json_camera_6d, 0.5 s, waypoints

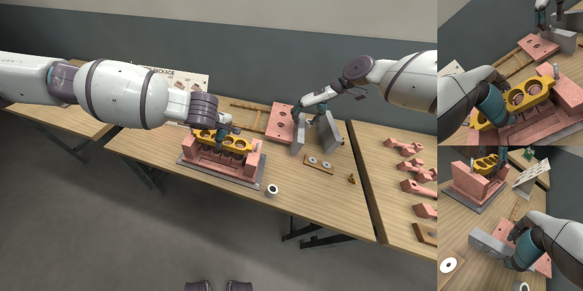R 414 -118 698, 14 66 74, -92 -18 33, 43, tips 21 26 153, 30 89 154, 6 90 154. L 17 -23 611, 1 64 77, -34 73 -60, 54, tips 21 -22 153, 30 -96 155, 6 -97 154. Base. Head 0 51. Camera 615, 0 -63 -78
{"right": {"position": [0.414, -0.118, 0.698], "rotation": [-0.355, 0.730, -0.584, -0.925, -0.182, 0.335], "gripper": 0.043, "thumb": [0.021, 0.026, 0.153], "index": [0.030, 0.089, 0.154], "middle": [0.006, 0.090, 0.154]}, "left": {"position": [0.017, -0.023, 0.611], "rotation": [0.940, 0.257, -0.224, -0.341, 0.726, -0.598], "gripper": 0.054, "thumb": [0.021, -0.022, 0.153], "index": [0.030, -0.096, 0.155], "middle": [0.006, -0.097, 0.154]}, "base": [0.000, 0.000, 0.000], "head": [0.000, 0.891]}

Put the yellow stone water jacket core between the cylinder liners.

{"right": {"position": [0.415, -0.119, 0.698], "rotation": [-0.355, 0.733, -0.581, -0.925, -0.183, 0.334], "gripper": 0.044, "thumb": [0.021, 0.026, 0.153], "index": [0.030, 0.089, 0.154], "middle": [0.006, 0.090, 0.154]}, "left": {"position": [0.017, -0.016, 0.620], "rotation": [0.943, 0.258, -0.210, -0.333, 0.732, -0.595], "gripper": 0.039, "thumb": [0.023, -0.051, 0.146], "index": [0.029, -0.077, 0.150], "middle": [0.006, -0.085, 0.151]}, "base": [0.000, 0.000, 0.000], "head": [0.000, 0.891]}
